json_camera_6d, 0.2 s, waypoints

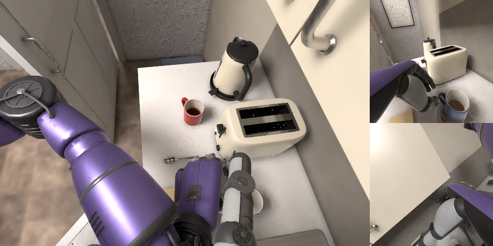R 151 114 224, 55 -52 65, 80 56 -23, 168, tips 26 -19 216, 37 182 218, 7 183 219, -22 184 213, -49 181 180. L 129 196 616, 43 27 86, 8 94 -34, 32, tips 26 -53 218, 36 -111 220, 7 -111 219, -22 -112 213, -48 -115 191. Camera 726, 4 -42 -91
{"right": {"position": [0.151, 0.114, 0.224], "rotation": [0.241, -0.645, -0.726, 0.799, 0.556, -0.229], "gripper": 0.168, "thumb": [0.026, -0.019, 0.216], "index": [0.037, 0.182, 0.218], "middle": [0.007, 0.183, 0.219], "ring": [-0.022, 0.184, 0.213], "little": [-0.049, 0.181, 0.180]}, "left": {"position": [0.129, 0.196, 0.616], "rotation": [0.898, -0.213, -0.385, 0.079, 0.939, -0.335], "gripper": 0.032, "thumb": [0.026, -0.053, 0.218], "index": [0.036, -0.111, 0.220], "middle": [0.007, -0.111, 0.219], "ring": [-0.022, -0.112, 0.213], "little": [-0.048, -0.115, 0.191]}}

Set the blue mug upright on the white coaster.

{"right": {"position": [0.151, 0.114, 0.224], "rotation": [0.242, -0.644, -0.726, 0.798, 0.558, -0.229], "gripper": 0.168, "thumb": [0.026, -0.018, 0.216], "index": [0.037, 0.182, 0.218], "middle": [0.007, 0.183, 0.219], "ring": [-0.022, 0.184, 0.213], "little": [-0.049, 0.181, 0.180]}, "left": {"position": [0.109, 0.182, 0.594], "rotation": [0.901, -0.212, -0.378, 0.080, 0.939, -0.335], "gripper": 0.045, "thumb": [0.026, -0.046, 0.218], "index": [0.036, -0.118, 0.220], "middle": [0.007, -0.117, 0.219], "ring": [-0.022, -0.118, 0.213], "little": [-0.048, -0.122, 0.191]}}
